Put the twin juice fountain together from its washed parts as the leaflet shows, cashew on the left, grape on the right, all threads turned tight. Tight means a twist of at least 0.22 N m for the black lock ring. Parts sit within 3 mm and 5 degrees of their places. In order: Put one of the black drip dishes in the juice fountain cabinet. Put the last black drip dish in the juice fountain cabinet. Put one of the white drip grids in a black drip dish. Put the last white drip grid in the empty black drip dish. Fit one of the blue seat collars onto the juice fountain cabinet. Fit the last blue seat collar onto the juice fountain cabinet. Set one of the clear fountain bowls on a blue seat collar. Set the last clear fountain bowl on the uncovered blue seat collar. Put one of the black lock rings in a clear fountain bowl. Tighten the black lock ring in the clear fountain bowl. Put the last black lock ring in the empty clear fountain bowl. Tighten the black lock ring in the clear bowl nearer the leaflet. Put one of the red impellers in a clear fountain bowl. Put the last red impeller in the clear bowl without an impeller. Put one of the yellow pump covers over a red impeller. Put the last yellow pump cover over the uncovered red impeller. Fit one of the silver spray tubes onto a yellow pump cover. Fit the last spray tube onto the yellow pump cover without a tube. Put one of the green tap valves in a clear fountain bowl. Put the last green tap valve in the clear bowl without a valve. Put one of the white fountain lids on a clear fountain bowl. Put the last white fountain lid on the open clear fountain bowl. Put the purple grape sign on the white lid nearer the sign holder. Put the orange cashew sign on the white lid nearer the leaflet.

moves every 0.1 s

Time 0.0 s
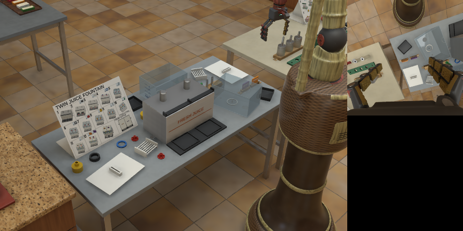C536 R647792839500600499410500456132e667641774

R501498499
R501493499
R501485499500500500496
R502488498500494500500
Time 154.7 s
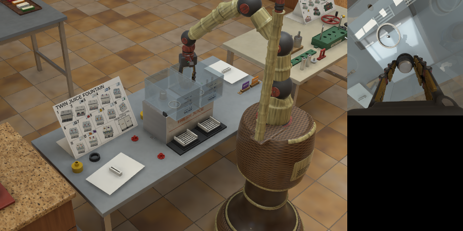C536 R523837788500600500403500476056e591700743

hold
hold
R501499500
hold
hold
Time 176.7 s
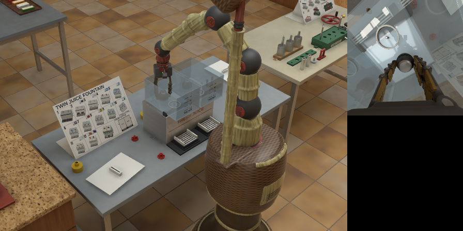C536 R491836758501600500401501489053e552700706

hold
hold
hold
hold
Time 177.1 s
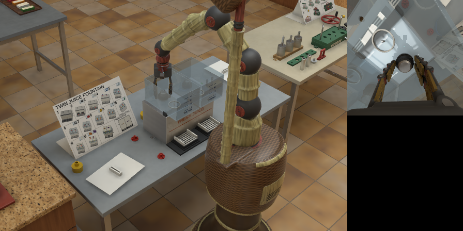C536 R490836758500600500400500498060e552700706

R502498500500497500500
R502498501500480500500
R501498500500461500500
R501498500500452500500
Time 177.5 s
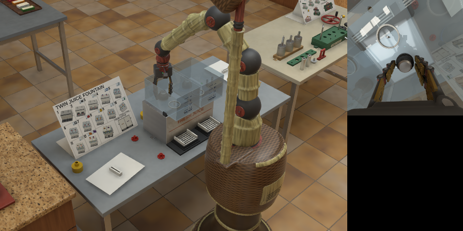C536 R491836758500600500405500469060e552700706

R501498500500451500500
R502499500500451500500
R502499500500451500500
R502498500501451500500
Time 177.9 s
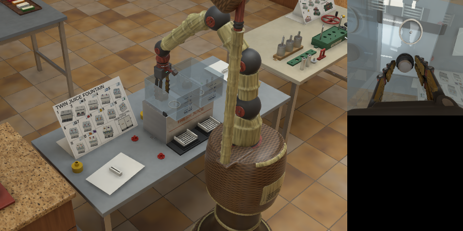C536 R491836758501600500450500413060e552700706

R501498500501451500500
R501498499500451500500
R501499500500454500486
R501499501500471500500
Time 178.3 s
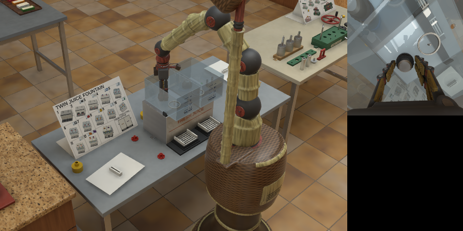C536 R490836758500600500520500402060e552699705

R502499500
hold
hold
hold
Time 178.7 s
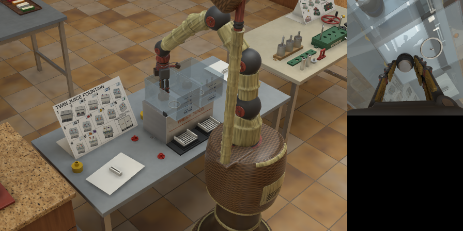C536 R491836758500600500528500404053e552699706

hold
hold
R501499500500503501490
R501499500500520501500
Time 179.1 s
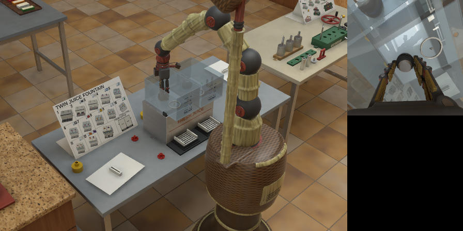C536 R491836758500600500523500403053e552699706

R501499500500539500500
R501499500500548500500
R501499500500549501500
R501499500500549501500
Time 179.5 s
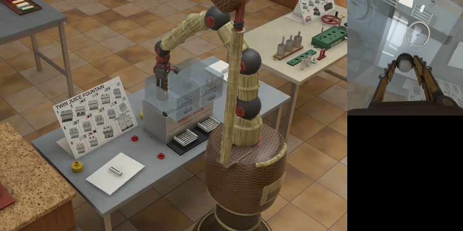C536 R491836758500600500455500411053e552700706

R501499500500549501500
R501499499500549501500
R501499499500549500500
R501499499500549501500
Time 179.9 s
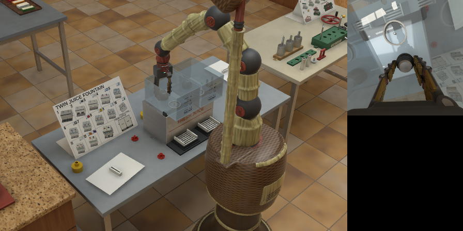C536 R491836758501600500407500464053e552700706

R501499499500546501500
R501499499500529500500
hold
hold
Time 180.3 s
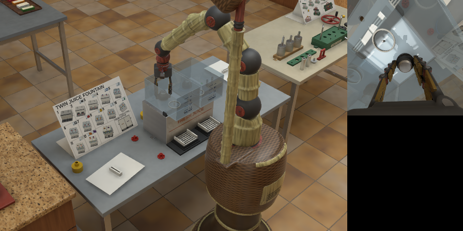C536 R491836758501600500400501498053e552700706

hold
R501499499500500501510
R501499499500500501507
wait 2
R501498500
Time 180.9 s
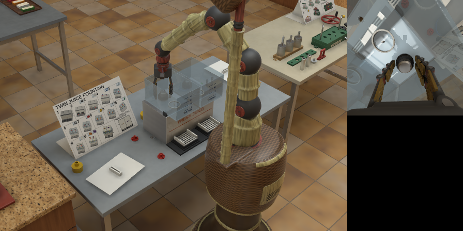C536 R491836758500600500400500498063e552700706

hold
R501498501500489500500
R501499500500469500500
R502499500500455500500
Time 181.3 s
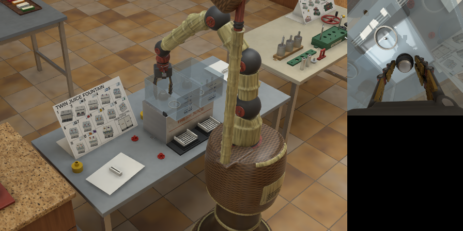C536 R490836758500600500403500477060e552700706

R502498500500451500500
R502498500501451500500
R501498500501451500500
R501499499500451500500
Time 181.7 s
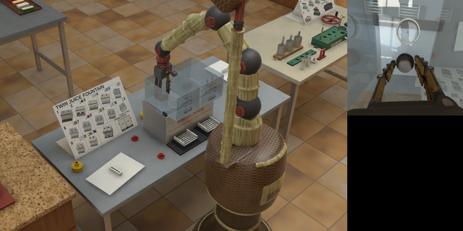C536 R491836758500600500443500418060e552699706

R501498500500451500500
R502499500500451500500
R502498500500451500500
R501498500500462500486
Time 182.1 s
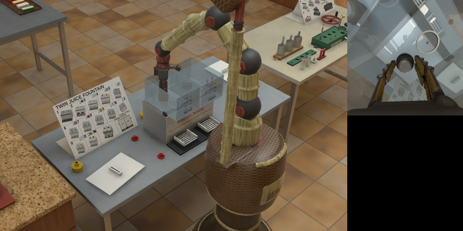C536 R491836758500600500513500401060e552700706

R501498500501482500500
hold
R501499500500500500500
hold
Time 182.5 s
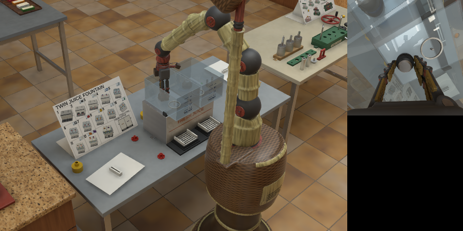C536 R491836758500600500529500404054e552700706

hold
hold
hold
R502499500500511500490
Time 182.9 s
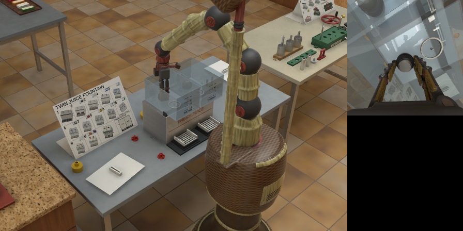C536 R491836758500600500528500404053e552700706

R502499500500531500500
R502499500500544500500
R502499500500548501500
R501499500500549501500
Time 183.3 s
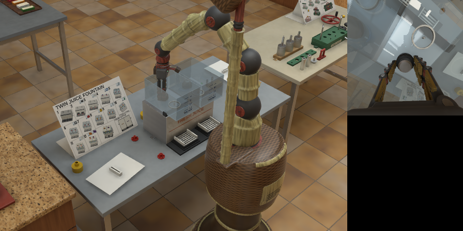C536 R491836758500600500472500404053e552700706

R501499499500549500500
R501499499499549500500
R501499499499549501500
R501499499500549501500
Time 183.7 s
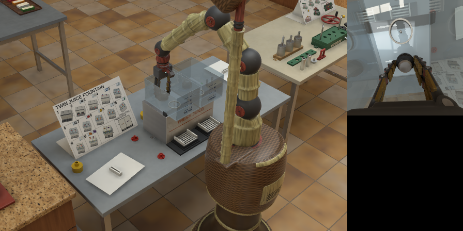C536 R491836758501600500415501447053e552700706

R501499499500549501500
R501499499500538501510
R501499499499519501507
hold
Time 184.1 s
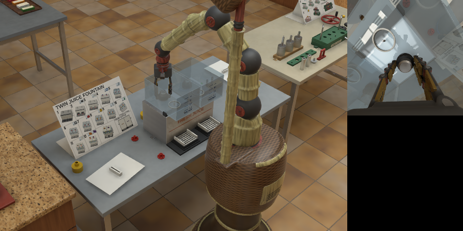C536 R491836758501600500400501498053e552700706

hold
hold
hold
hold
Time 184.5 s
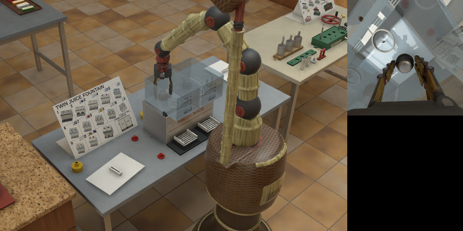C536 R491837758500600500400500498060e552700706

hold
R501498500500489500500
R501498500501470500500
R501498500501456500500
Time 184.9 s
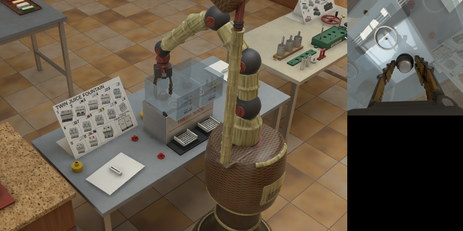C536 R491837758500600500403500478060e552700706

R502499500500451500500
R501499500500451500500
R501499500500451500500
R501498500500451500500
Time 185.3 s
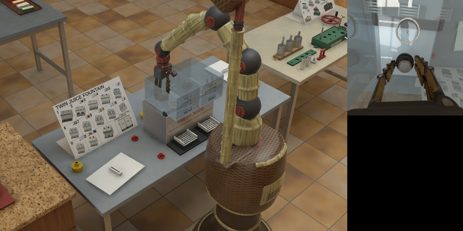C536 R491837758500600500443500418060e552700706

R502498500500451500500
R502498500500451500500
R501498500500451500500
R501498500501462500486
